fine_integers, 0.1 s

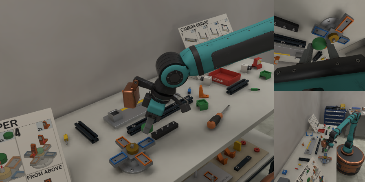R 449 556 121, 29 25 -92, -66 75 -1, 39. Camera -116 944 620, 75 -47 -47, -57 -81 -9
44911,55627,12103,-9804,25890,1824,3884

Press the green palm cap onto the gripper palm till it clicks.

44874,61576,11128,-10888,25446,2190,3
